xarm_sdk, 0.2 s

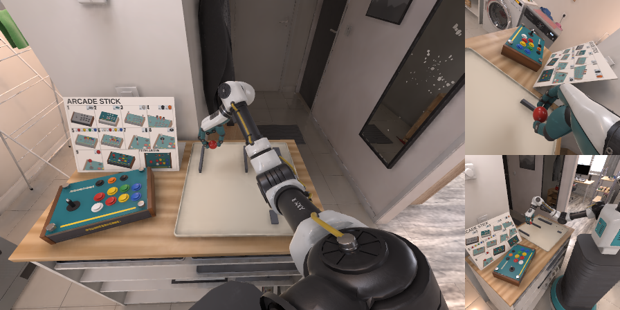R 561 -351 134, 0 0 -100, 58 81 -1, 28, tips 15 26 124, 24 68 125, 6 69 125, -10 42 56, -22 41 51. Base. Head -38 42. Camera 70 -56 611, 57 -45 -69, -61 -79 1
arm.set_servo_cartesian([560.8, -350.6, 133.6, -179.6, -0.1, 144.4])
arm.set_gripper_position(244)
arm.move_thumb(15.0, 25.5, 124.0)
arm.move_index(24.3, 67.5, 125.3)
arm.move_middle(6.5, 68.7, 124.8)
arm.move_ring(-10.0, 42.1, 56.3)
arm.move_little(-21.7, 41.0, 51.1)
base.move(0.0, 0.0, 0.0)
head.move(-37.9, 42.0)

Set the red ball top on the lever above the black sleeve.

arm.set_servo_cartesian([561.7, -350.7, 133.1, -179.6, -0.1, 144.4])
arm.set_gripper_position(112)
arm.move_thumb(17.0, 35.5, 122.0)
arm.move_index(22.3, 61.5, 124.3)
arm.move_middle(6.3, 64.1, 123.5)
arm.move_ring(-10.0, 42.7, 55.7)
arm.move_little(-21.5, 41.5, 51.0)
base.move(-0.1, 0.2, 7.1)
